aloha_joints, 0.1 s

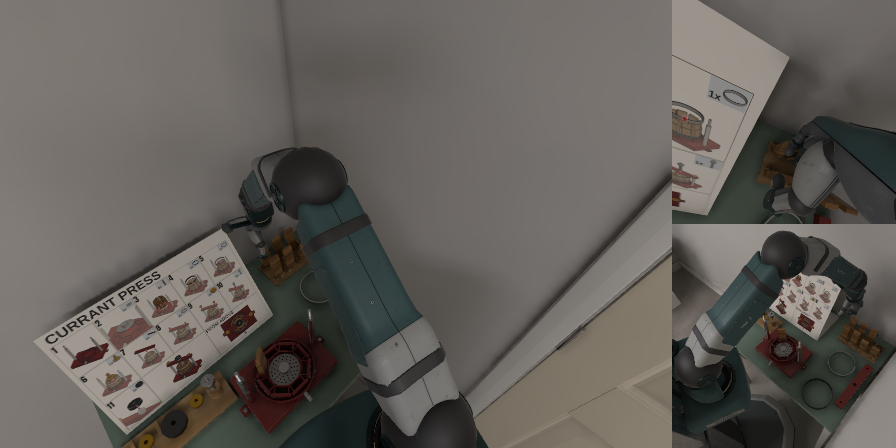R joints -10 49 86 32 8, 630 121 143, -40 1 -92, 92 5 -40, 19, tips 17 23 106, 17 70 108, 6 44 74. Torso joints 702. Base. Camera 14 143 875, 64 -26 -72, -38 -93 0
[-0.176, 0.849, 1.503, 0.550, 0.135, 0.20, 0.017, 0.023, 0.106, 0.017, 0.070, 0.108, 0.006, 0.044, 0.074, 0.702, 0.000, 0.000, 0.000]

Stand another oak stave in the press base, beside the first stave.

[-0.163, 0.923, 1.385, 0.530, -0.167, 0.20, 0.016, 0.023, 0.106, 0.017, 0.071, 0.108, 0.006, 0.044, 0.074, 0.702, 0.000, 0.000, 0.000]
